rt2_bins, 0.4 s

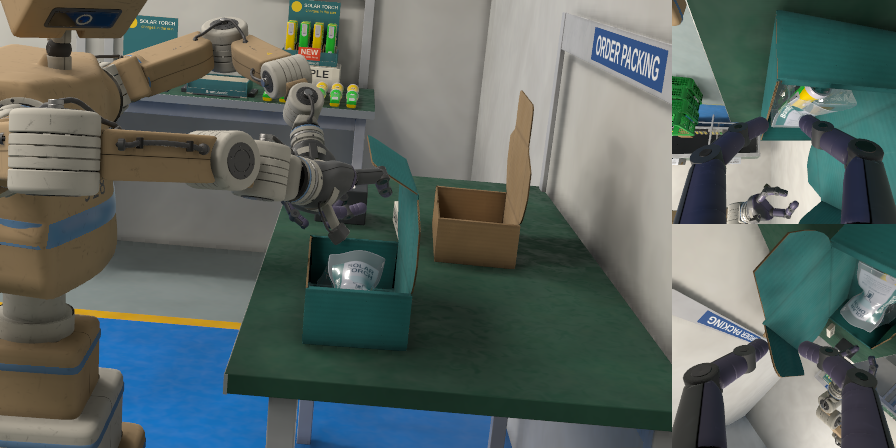R 516 -190 1018, 61 74 -28, -68 32 -66, 28, tips 0 -23 146, 0 22 146. L 448 115 902, 16 -68 -71, 97 22 1, 28, tips 0 22 146, 0 -22 146. Base. Camera 429 -1566 1347, 3 97 -26, 100 -1 8

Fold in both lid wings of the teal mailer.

0 162 99 101 186 216 100 199 128 128 128 128 128 128 149 186 152 95 118 172 197 128 128 128 128 128 128 128 128 128
